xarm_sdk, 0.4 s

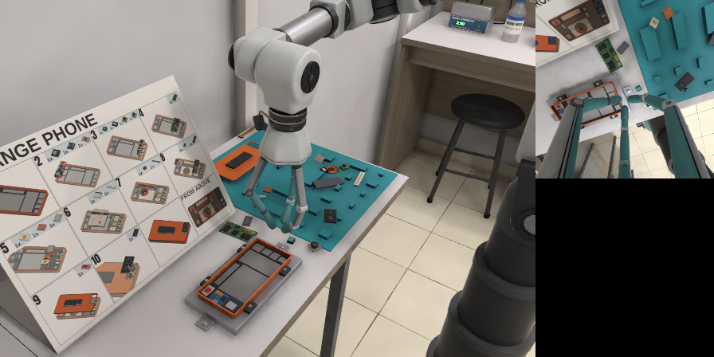R 380 96 71, 0 1 -100, -81 -59 -1, 13, tips 0 -13 200, 11 7 199, -11 6 199. Base. Camera 50 680 626, 43 -70 -56, -84 -54 3
arm.set_servo_cartesian([379.9, 96.4, 71.0, -179.6, 0.2, -53.8])
arm.set_gripper_position(62)
arm.move_thumb(0.0, -13.0, 199.6)
arm.move_index(11.1, 6.6, 199.3)
arm.move_middle(-10.9, 6.0, 199.1)
base.move(0.0, 0.0, 0.0)

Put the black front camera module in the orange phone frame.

arm.set_servo_cartesian([375.5, 59.8, 65.2, -180.1, 0.1, -52.2])
arm.move_thumb(0.0, -13.1, 199.5)
arm.move_index(11.1, 6.8, 199.2)
arm.move_middle(-11.0, 6.0, 199.1)
base.move(0.1, 0.0, 0.0)
